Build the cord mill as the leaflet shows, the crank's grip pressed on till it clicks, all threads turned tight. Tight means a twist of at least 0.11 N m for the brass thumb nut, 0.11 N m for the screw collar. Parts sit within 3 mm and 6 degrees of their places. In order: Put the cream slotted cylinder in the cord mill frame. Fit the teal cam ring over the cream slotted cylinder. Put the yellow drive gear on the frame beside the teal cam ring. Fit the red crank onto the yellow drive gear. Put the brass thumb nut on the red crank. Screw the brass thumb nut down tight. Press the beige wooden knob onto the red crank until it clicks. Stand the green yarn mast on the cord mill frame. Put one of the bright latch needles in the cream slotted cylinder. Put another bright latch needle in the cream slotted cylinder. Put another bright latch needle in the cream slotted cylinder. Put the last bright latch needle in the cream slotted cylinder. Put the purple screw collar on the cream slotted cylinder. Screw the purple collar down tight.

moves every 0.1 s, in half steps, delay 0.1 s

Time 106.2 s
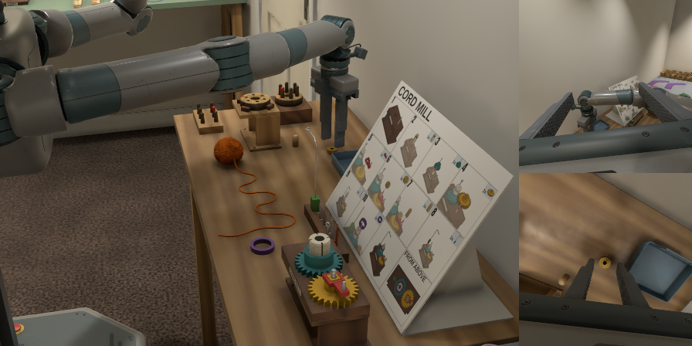C527 R539675626500600499550499413044e479604565 L466565647581507442443488419128e402622743

R496524499502496500500
R496534499
R495532497
R495522497
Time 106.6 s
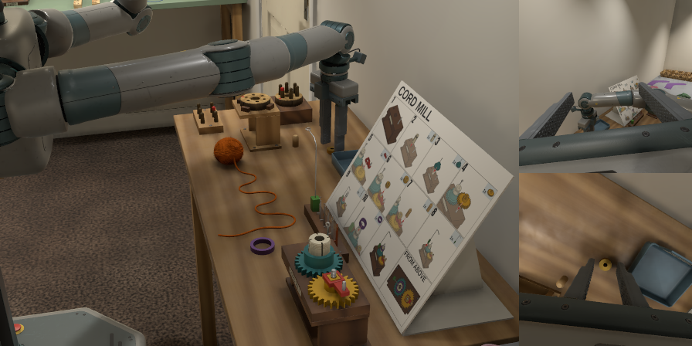C527 R539678626500600500551500414044e479605564 L466565647581507442443488419128e402622743

hold
hold
hold
R497498496500500500472
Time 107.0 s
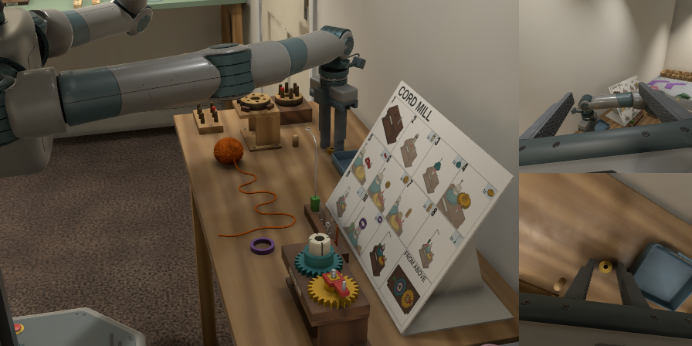C527 R539681626500600500551500414044e480607564 L466565647581507442443488419128e402622743

hold
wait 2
R498494498
R497472496502498500500
R497444493502494500500
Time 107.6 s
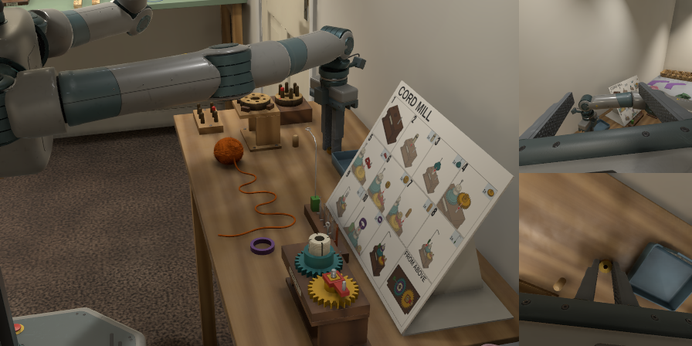C527 R539681626500600500551500414025e480607564 L466565647581507442443488419128e402622743

R495406472502480500500
R492376449500464500500
R490354425500448500500
R489346407500438500500
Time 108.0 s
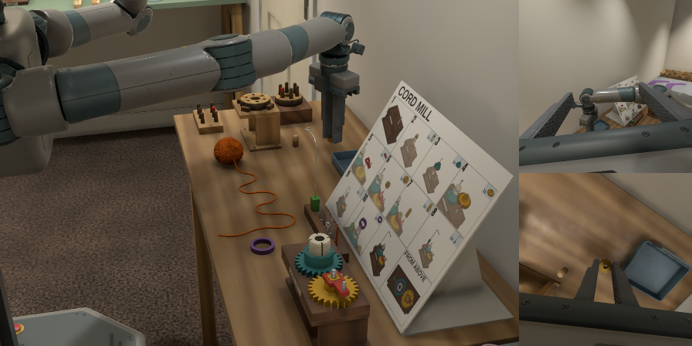C527 R538669624501600501559500419025e481600559 L466565647581507442443488419128e402622743

R485354387500432502500
R483370369498426502500
R482398349498424502500
R481424333498424502500e492460349
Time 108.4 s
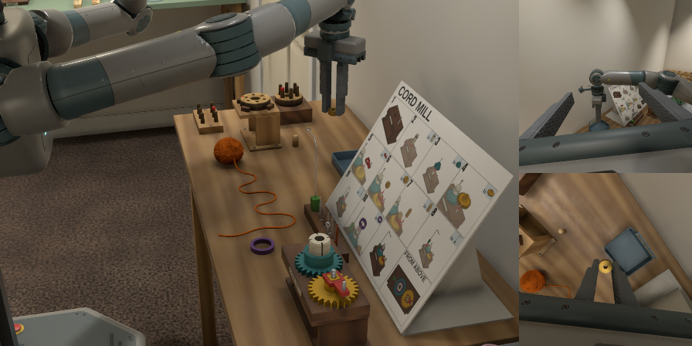C527 R537646608501600501583500444025e482587541 L466565647581507442443488419128e402622743

R481450321498428502500
R479468315498430502500
R479480311498430502500
R479484311500430500500
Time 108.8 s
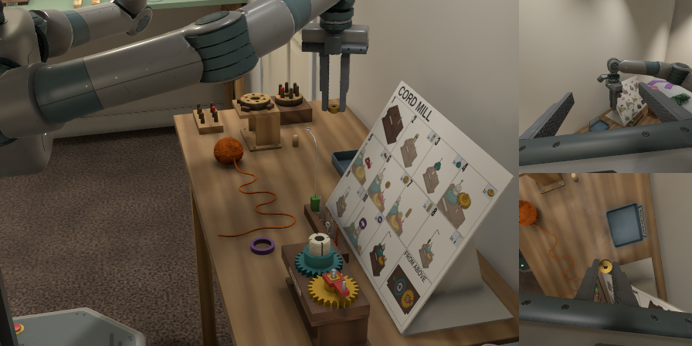C527 R534636581500600500598500482025e480581515 L466565647581507442443488419128e402622743

R481488310500430500500
R481490310500432500500
R479494313498432502500e447516372
R479494313498432502500
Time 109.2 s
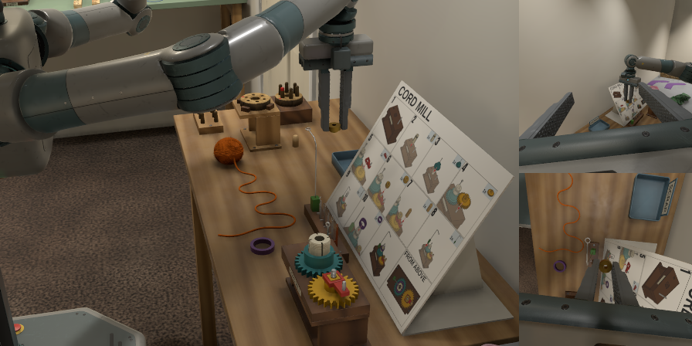C527 R531634551501600501598499520025e474583490 L466565647581507442443488419128e402622743

R479498313498430500500
R479500315498430500500
R479502315498430500500
R479504315498430500500
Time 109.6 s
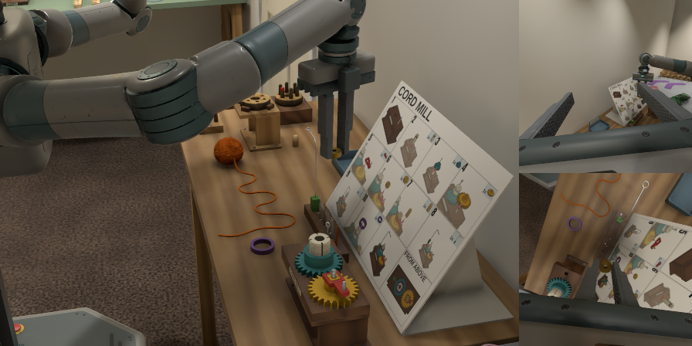C527 R529634521500600501583500555025e463587470 L466565647581507442443488419128e402622743

R479506315498430500500e432520417
R479510315500430500500
R480520317500432500500
R481532324500434500500
